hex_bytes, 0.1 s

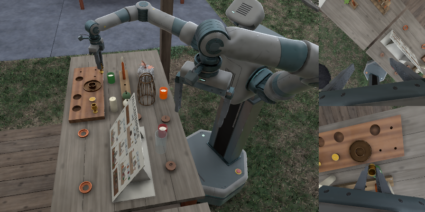R -364 916 1308, 1 100 -1, 17 0 99, 26. L 129 545 526, 1 100 0, -89 1 45, 128. Base. Camera 1065, 1 70 72, 100 -2 0

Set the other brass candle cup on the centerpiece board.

8D48CF825801806886DF3800800800800800800000800800800
